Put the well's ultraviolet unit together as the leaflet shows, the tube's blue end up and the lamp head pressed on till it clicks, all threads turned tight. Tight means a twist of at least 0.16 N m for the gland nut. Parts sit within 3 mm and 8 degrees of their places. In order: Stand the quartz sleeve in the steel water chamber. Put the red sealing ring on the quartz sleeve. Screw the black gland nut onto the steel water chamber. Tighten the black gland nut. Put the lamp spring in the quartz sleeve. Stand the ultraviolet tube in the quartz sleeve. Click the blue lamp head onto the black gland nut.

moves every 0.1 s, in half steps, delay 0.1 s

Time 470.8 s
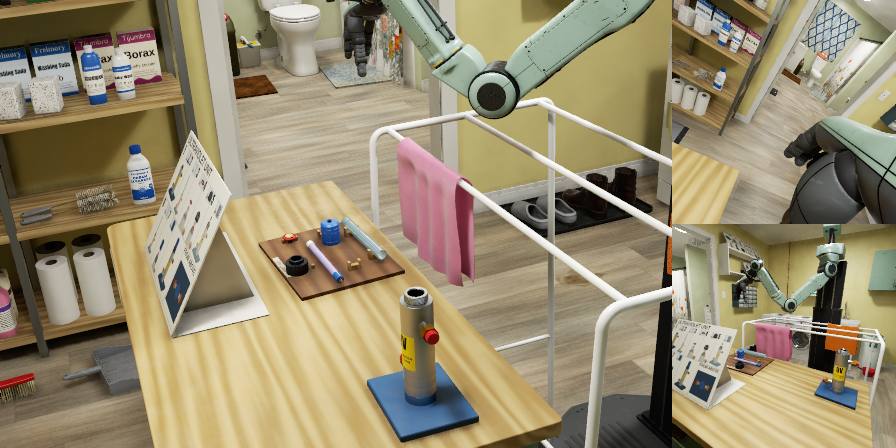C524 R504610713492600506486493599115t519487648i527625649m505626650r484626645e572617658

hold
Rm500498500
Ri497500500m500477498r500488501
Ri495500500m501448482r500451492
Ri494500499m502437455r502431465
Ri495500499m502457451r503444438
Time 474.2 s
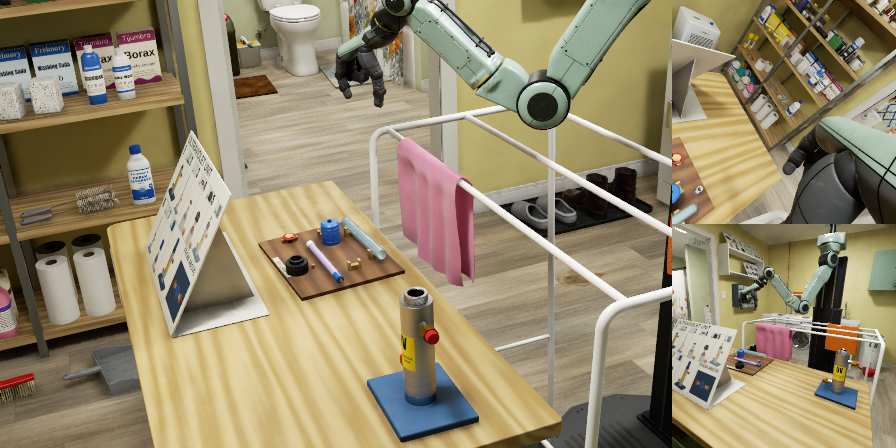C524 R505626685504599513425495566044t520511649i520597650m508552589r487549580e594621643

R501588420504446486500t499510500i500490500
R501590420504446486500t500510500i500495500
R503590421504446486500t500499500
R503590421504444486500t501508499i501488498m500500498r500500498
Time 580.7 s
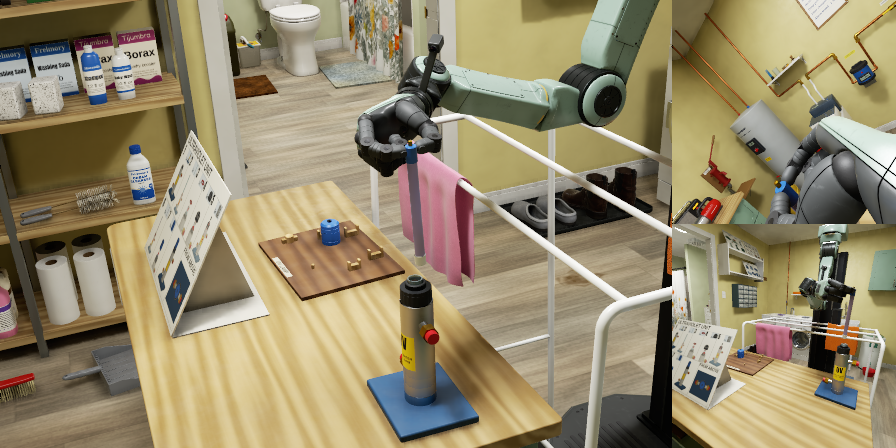C524 R518598520531522407405500468004t524539629i524569630m508554576r486552567e607610615

hold
R499502502497500503500
R497504501493500506500
R497506501493500506500
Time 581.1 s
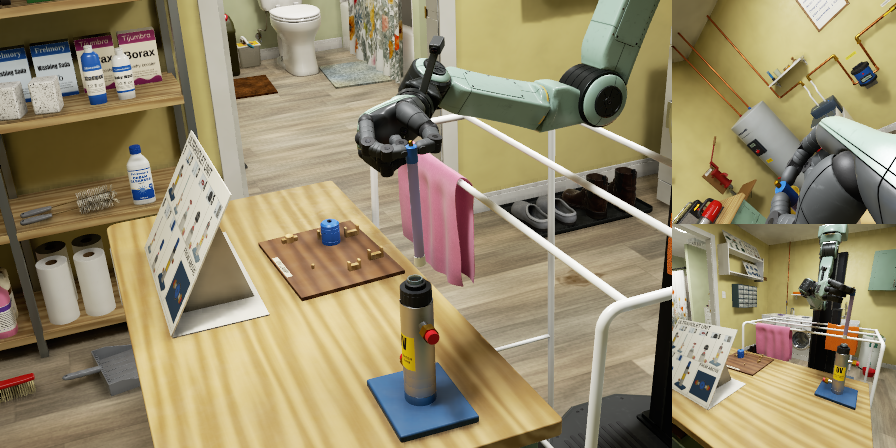C524 R518598520531521407405498468004t524539629i524569630m508554576r486552567e607611615

R500506500496500505500
hold
R500500500499500502500
hold
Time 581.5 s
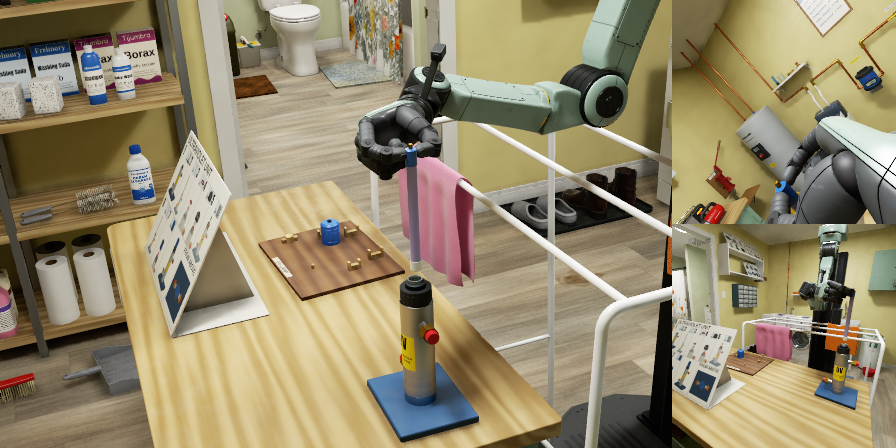C524 R518599520530519407405495468004t524539629i524569630m508554576r486552567e607611615

hold
hold
R500504500
R498510499
R497512501499500497500
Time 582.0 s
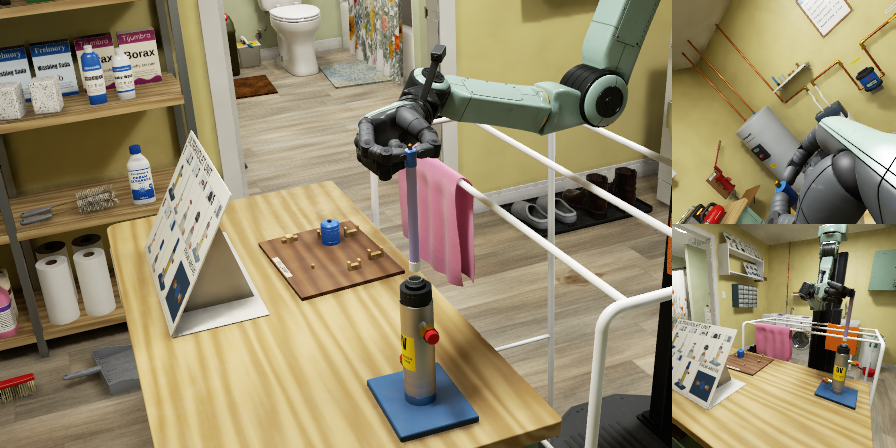C524 R518600520530519407405494468004t524539629i524569630m508554576r486552567e607611615

R499510502
R500510500
R500510500t500509496
R500508500
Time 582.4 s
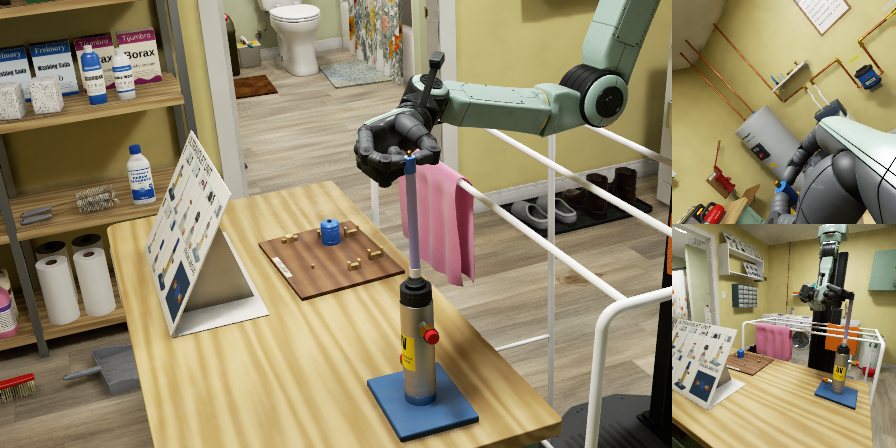C524 R518602520531518407405495468004t524539629i524569630m508554576r486552567e608611615

R500508500
R500510500
R500510500
R500508500
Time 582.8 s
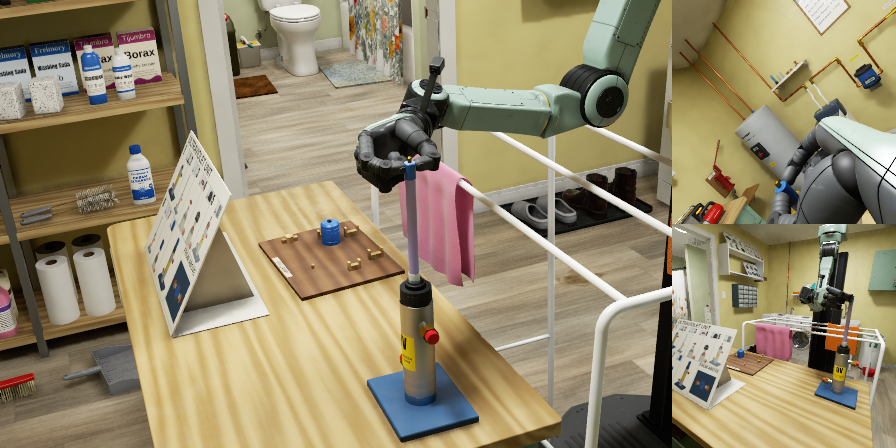C524 R518604520531518407405495468004t524539629i524569630m508554576r486552567e608611615

R500508500
hold
hold
R500518500
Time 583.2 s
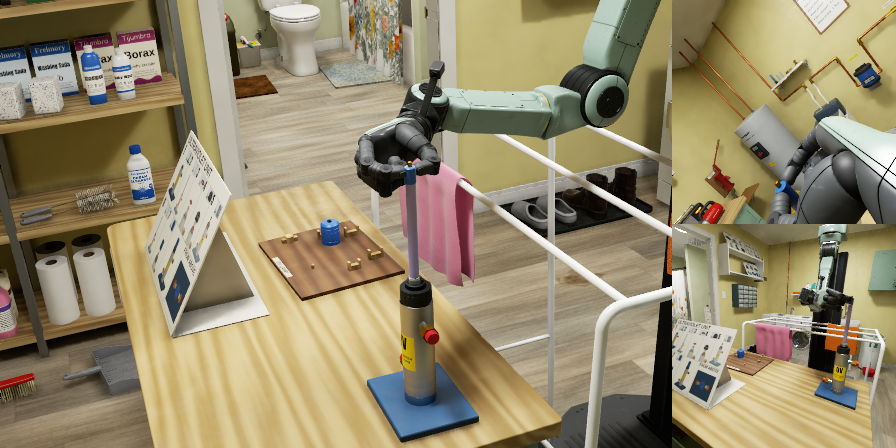C524 R518606520531518407405495468004t524539629i524569630m508554576r486552567e608611615

R500542500
R500560500
R500572500i501492496
R499580502
